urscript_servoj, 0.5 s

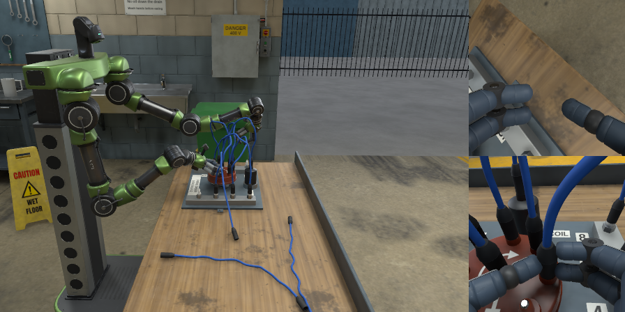R joints -17 -1 127 -147 64 -104, 596 -36 116, 90 8 -42, 11 -99 4, 10, tips 0 -13 127, 12 15 128, -12 14 130. L joints 3 57 55 155 107 16, 679 311 123, -53 5 -84, 70 59 -41, 26, tips 0 22 130, 12 -21 130, -12 -21 130. Torso joints 494. Base. Camera 672 -1486 750, -1 93 -36, 100 2 1
servoj([-0.2907, -0.0097, 2.2148, -2.5591, 1.1152, -1.8073]) # right
rq_move(235) # right
set_thumb([0.000, -0.013, 0.127]) # right
set_index([0.012, 0.015, 0.128]) # right
set_middle([-0.012, 0.014, 0.130]) # right
servoj([0.0569, 1.0036, 0.9615, 2.6977, 1.8641, 0.2817]) # left
rq_move(203) # left
set_thumb([0.000, 0.022, 0.130]) # left
set_index([0.012, -0.021, 0.130]) # left
set_middle([-0.012, -0.021, 0.130]) # left
set_torso([0.494])
set_base([0.000, 0.000, 0.0000])

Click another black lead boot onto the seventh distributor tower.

servoj([-0.2881, -0.0142, 2.2132, -2.5535, 1.1119, -1.8139]) # right
rq_move(208) # right
set_thumb([0.000, -0.021, 0.128]) # right
set_index([0.012, 0.022, 0.130]) # right
set_middle([-0.012, 0.021, 0.130]) # right
set_index([0.012, -0.021, 0.131]) # left
set_middle([-0.012, -0.020, 0.130]) # left
set_base([0.000, 0.000, 0.0002])
